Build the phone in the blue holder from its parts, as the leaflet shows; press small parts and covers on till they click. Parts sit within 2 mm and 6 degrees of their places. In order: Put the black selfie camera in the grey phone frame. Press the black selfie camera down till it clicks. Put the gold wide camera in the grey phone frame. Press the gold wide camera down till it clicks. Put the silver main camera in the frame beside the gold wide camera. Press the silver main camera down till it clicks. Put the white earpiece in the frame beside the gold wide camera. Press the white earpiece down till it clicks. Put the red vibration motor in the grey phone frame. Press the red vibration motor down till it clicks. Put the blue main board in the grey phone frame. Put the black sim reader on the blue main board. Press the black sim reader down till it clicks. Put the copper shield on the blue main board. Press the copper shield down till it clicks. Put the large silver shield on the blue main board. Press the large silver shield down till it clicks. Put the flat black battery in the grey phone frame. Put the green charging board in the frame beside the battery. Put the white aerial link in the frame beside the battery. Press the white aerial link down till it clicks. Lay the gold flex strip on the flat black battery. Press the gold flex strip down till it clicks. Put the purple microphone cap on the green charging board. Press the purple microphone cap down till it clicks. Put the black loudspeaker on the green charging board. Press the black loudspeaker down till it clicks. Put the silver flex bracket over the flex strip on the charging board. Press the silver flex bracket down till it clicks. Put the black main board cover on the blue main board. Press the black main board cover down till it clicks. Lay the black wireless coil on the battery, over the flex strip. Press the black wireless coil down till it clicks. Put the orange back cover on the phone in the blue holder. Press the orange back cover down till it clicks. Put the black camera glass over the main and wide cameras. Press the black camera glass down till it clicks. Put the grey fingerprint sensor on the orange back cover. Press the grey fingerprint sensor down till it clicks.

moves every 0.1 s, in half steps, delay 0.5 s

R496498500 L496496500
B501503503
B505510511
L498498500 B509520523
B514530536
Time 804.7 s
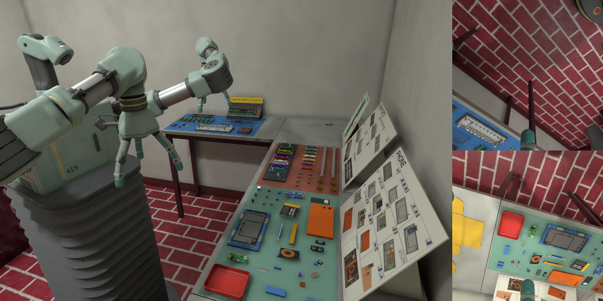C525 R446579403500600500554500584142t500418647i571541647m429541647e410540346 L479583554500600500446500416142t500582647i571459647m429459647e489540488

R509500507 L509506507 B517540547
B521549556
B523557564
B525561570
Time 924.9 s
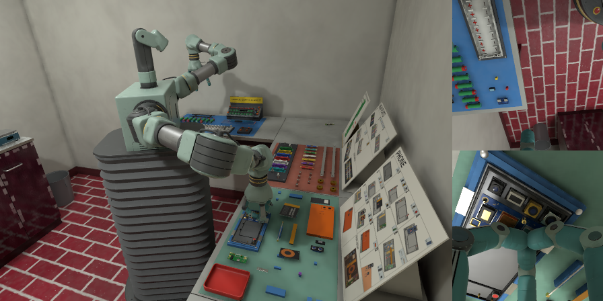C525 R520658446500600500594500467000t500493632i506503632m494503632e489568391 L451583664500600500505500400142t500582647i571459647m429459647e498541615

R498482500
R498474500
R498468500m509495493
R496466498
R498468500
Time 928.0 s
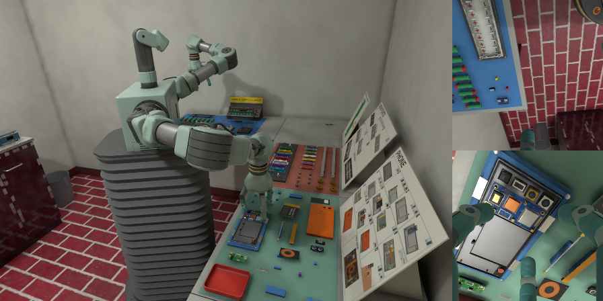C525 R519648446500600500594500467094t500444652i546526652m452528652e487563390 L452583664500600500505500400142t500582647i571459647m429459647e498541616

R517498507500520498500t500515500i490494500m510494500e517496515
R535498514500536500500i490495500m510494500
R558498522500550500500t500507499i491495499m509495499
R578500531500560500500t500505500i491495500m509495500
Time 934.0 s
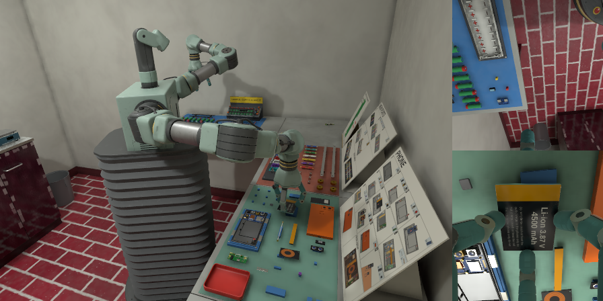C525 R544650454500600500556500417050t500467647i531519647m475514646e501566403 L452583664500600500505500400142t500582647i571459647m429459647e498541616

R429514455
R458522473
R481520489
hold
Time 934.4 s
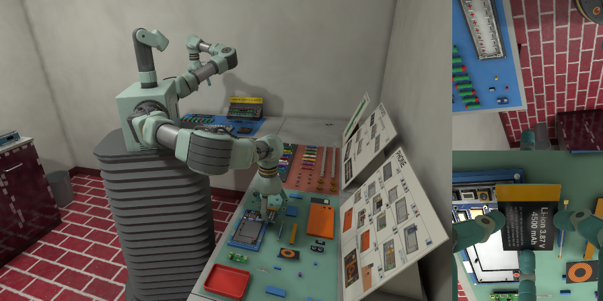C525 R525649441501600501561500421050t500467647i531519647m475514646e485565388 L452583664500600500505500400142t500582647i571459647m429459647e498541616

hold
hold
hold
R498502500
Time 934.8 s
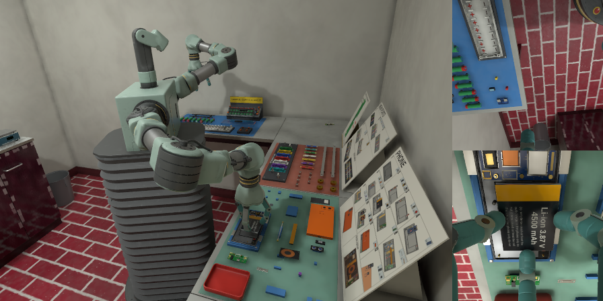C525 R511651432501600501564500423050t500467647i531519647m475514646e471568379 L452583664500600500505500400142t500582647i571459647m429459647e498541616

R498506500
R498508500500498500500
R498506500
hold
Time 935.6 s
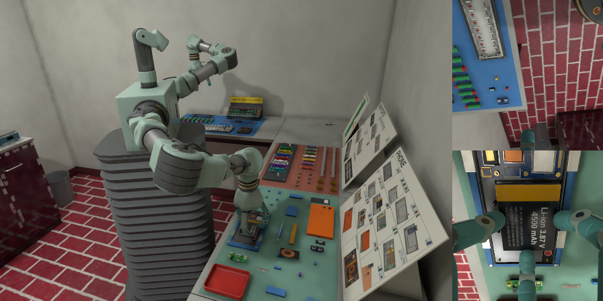C525 R510654432501600501564500423050t500467647i531519647m475514646e471569379 L452583664500600500505500400142t500582647i571459647m429459647e498541616

hold
hold
R498498500500500500500
hold
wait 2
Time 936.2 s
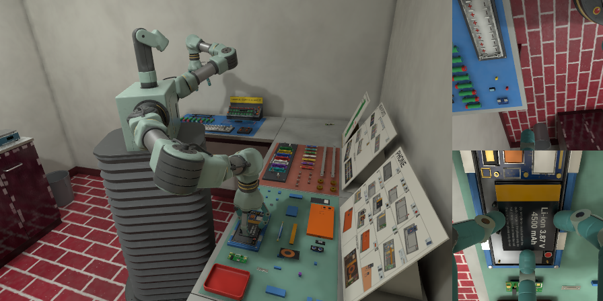C525 R511654432501600501564500423050t500467647i531519647m475514646e471569379 L452583664500600500505500400142t500582647i571459647m429459647e498541616

hold
R500500498498500500500
hold
R500502500
R498500500
R498500500
Rt500504499i496496499m502499499
Rt500499500i500498500m497503500
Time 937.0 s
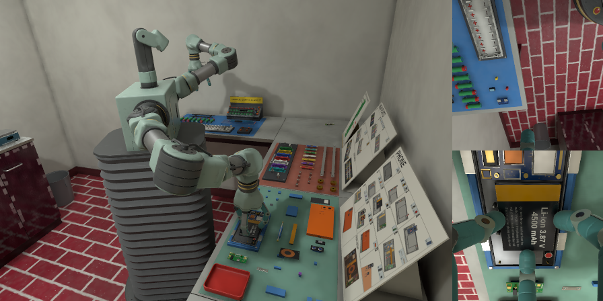C525 R511654432501600501564500423050t500467647i531519647m475514646e471569379 L452583664500600500505500400142t500582647i571459647m429459647e498541616

Rt500496500i502499500m493505500
Rt500495500i503500500m492505500
hold
hold
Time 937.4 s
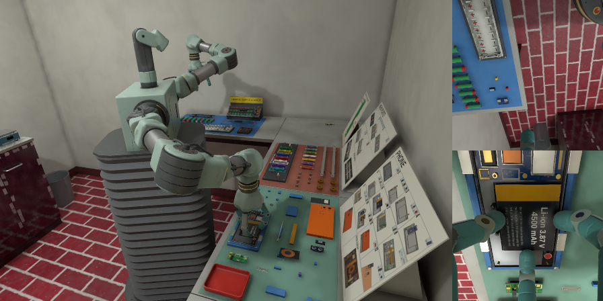C525 R511655432501600500564500423049t500467647i530519646m475514646e471569379 L452583664500600500505500400142t500582647i571459647m429459647e498541616

hold
hold
hold
R498480500
R498466500
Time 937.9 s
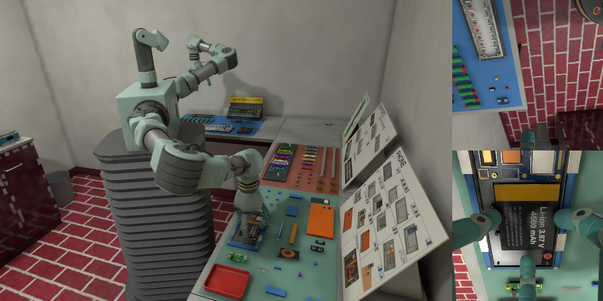C525 R511655432501600500564500423059t500462647i533519647m468519646e471569379 L452583664500600500505500400142t500582647i571459647m429459647e498541616

R498458500e494478496
R498466500
R498478500
hold
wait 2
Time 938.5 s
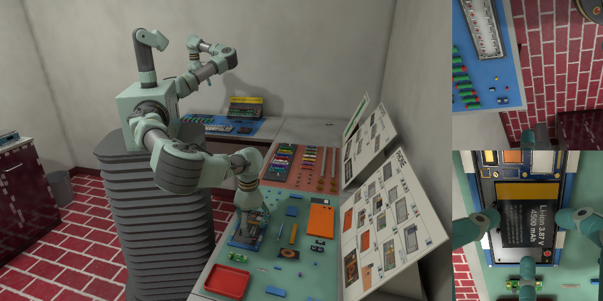C525 R511652432501600500564500423061t500462647i533519647m467519646e471569379 L452583664500600500505500400142t500582647i571459647m429459647e498541616

hold
Rt500494502i505503502m495503502
Rt500480504i518510504m482510504
Rt500466502i530517502m471517502
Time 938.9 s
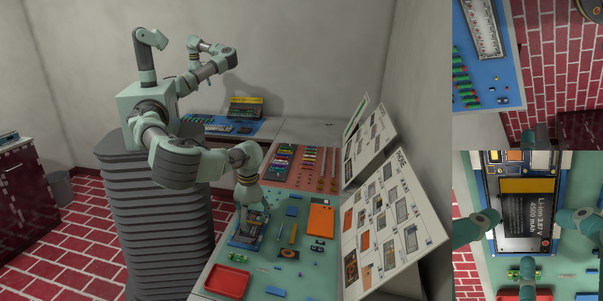C525 R511648432501600500564500423061t500462647i533519647m467519646e470566379 L452583664500600500505500400142t500582647i571459647m429459647e498541616

Rt500467498i532518498m469518498
Rt500476496m478513496
Rt500488497
hold
hold
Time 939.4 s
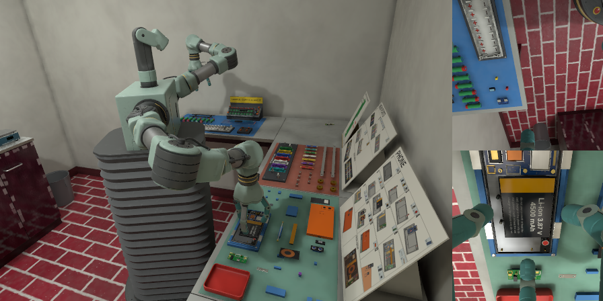C525 R511648432501600500564500423085t500449650i544525650m456525650e470566379 L452583664500600500505500400142t500582647i571459647m429459647e498541616

hold
R493492492t500510500i495497500m506496500
R487488481500502500500t500513500i490494500m511494500
R473488460500512500500m510494500
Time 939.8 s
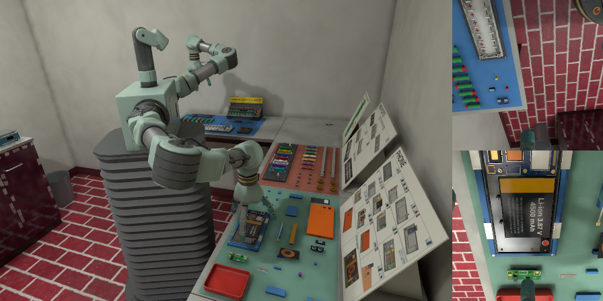C525 R511648432501600500564500423142t500420647i570540647m431540647e470566379 L452583664500600500505500400142t500582647i571459647m429459647e498541616

R462492439500524502500t500507499i492495499m510494500
R448496417500540502500t500505500i492495499m510494500
R443496406500548500500t500505500i491495500m510494500
R441498406500554500500t500506500i490495500m510494500
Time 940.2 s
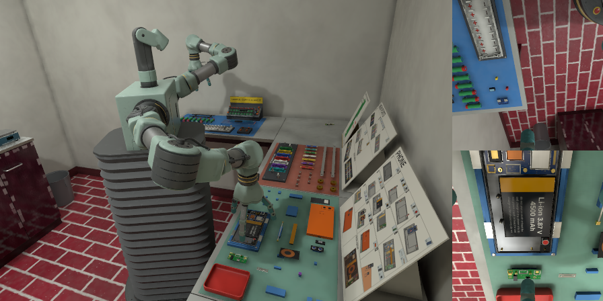C525 R510648432501600500564500423138t500424647i567539647m433539647e470566379 L452583664500600500505500400142t500582647i571459647m429459647e498541616

R448498415500554500500t500507500i490494500m510494500
R459498435500550502500t500508500i490494500m510494500
R473498454498542502500t500508500i490494500m510494498
R484502475498526502500t500508500i490494496m510494493
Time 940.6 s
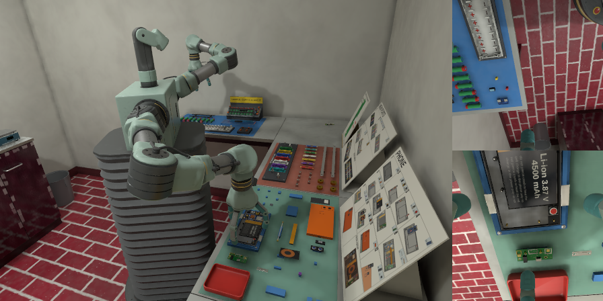C525 R504647421500600501551500414112t500434647i556532647m446531647e458568374 L452583664500600500505500400142t500582647i571459647m429459647e498541616

R491504491t500508500i490494492m510494490
R496506498t500508500i489494488m511494488
R498506500t500511495i490494490m510494492
R498508500t500512491i490495493m509495495
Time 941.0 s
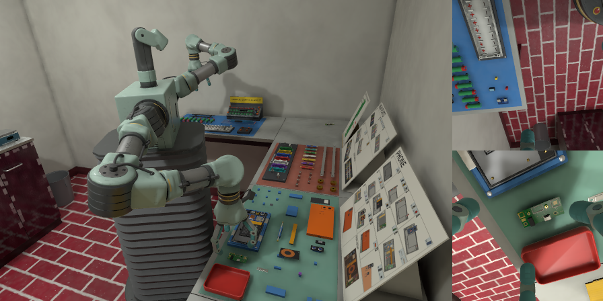C525 R496647407501600501523501403088t500443647i544525647m458524647e438574370 L452583663500600500505500400142t500582647i571459647m429459647e498541616

R498508500t500511489i491495497m508495499
R498508500t500513490i492495499m511494500
R498508500t500510494i489494500m510494500
R498508500t500508497i491495500m505497500
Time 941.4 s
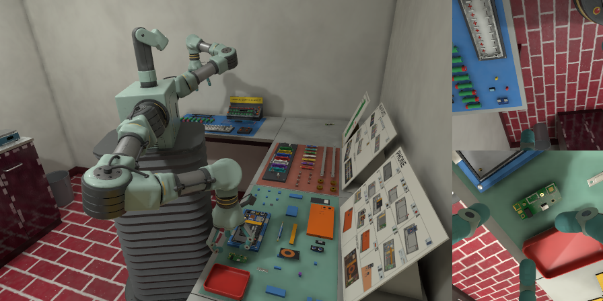C525 R494648405500600500515501401061t500453647i530517637m472516635e435575370 L452583664500600500505500400142t500582647i571459647m429459647e499541616

R498508500t500505499i495497499m504498499
R498506502t500504500i497498500m502499500
R498506502t500504500i499499500
R498506500t500506500
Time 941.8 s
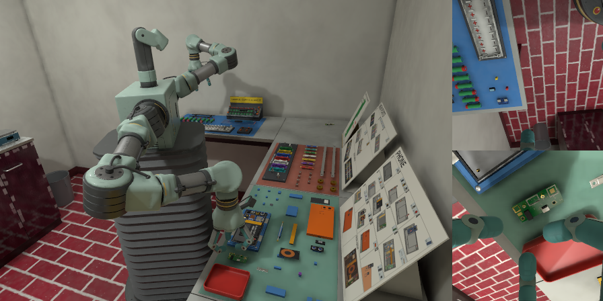C525 R494650405500600500515500401033t500469634i520511633m482510633e436575370 L452583664500600500505500400142t500582647i571459647m429459647e499541616

R498508500t500506500
Rt500506500
Rt500505500
Rt500501499i497498498m503498498
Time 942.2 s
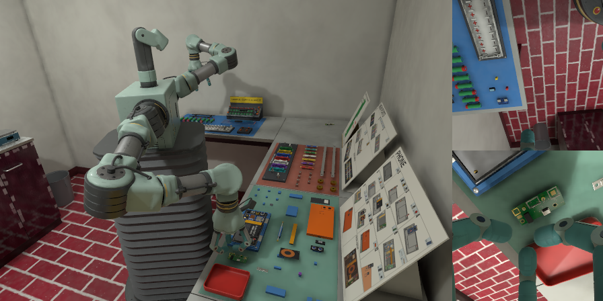C525 R494651405500600500515500401020t500476633i513508633m487507633e436575370 L452583664500600500505500400142t500582647i571459647m429459647e499541616

Rt500502500i499500500m500500499
Rm499500500
R498500500
R498512502
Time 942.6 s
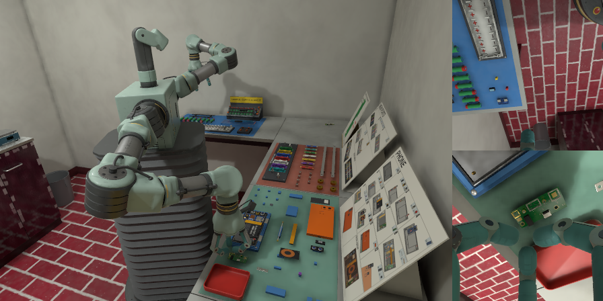C525 R494653405500600500515500401014t500483633i513507633m488507633e437575370 L452583664500600500505500400142t500582647i571459647m429459647e499541616

R498526502i501500500
R500532502
R500532502
R498524502
R498516502
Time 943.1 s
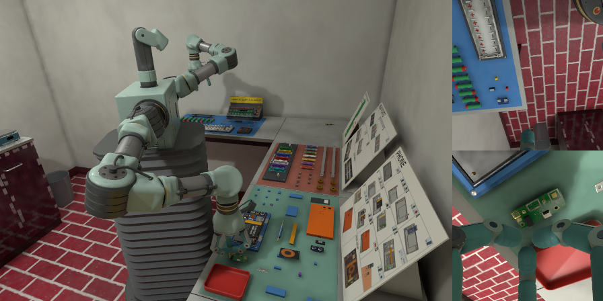C525 R494653405500600500515500401012t500486633i511507633m488507632e437575370 L452583664500600500505500400142t500582647i571459647m429459647e499541616

R498508502
hold
hold
hold
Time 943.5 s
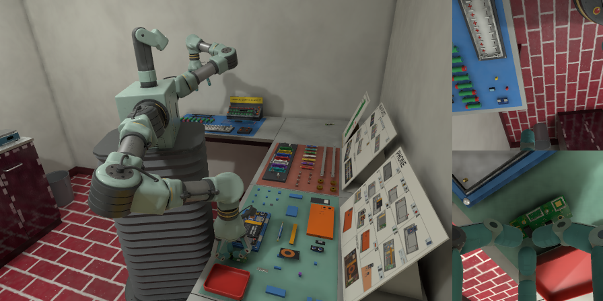C525 R495659406500600500515500401012t500486633i512507633m488507632e439574370 L452583664500600500505500400142t500582647i571459647m429459647e499541616

Rt500504500i496498500m504498500
Rt500505500
Rt500505500i496498500m504498500
Ri499500500
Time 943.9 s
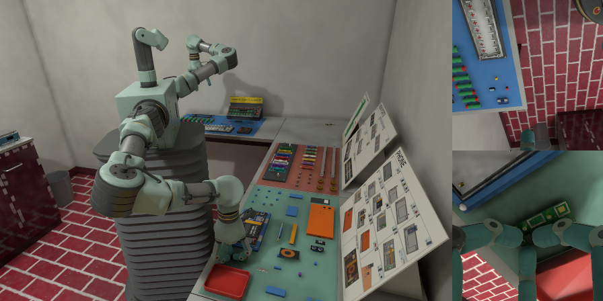C525 R495661406500600500515500401012t500486633i512507633m488507632e440574370 L452583664500600500505500400142t500582647i571459647m429459647e499541616

Rt500502498i497498497m503498497
Rt500502497i496497496m504497496
Ri496497497
R498496500
R498494500i496498498m504498497
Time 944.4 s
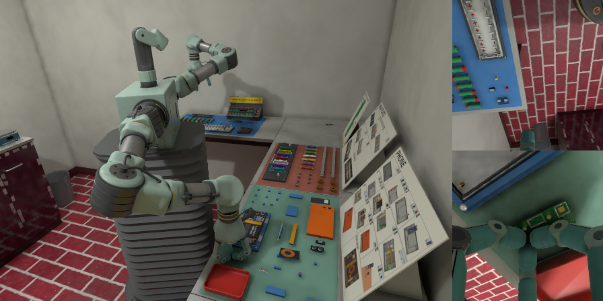C525 R495660406500600500515500401006t500490633i510506633m490506633e440574370 L452583664500600500505500400142t500582647i571459647m429459647e499541616

R498492500i497499498
R498490500t500502499m503499498
R498490500
R498490500
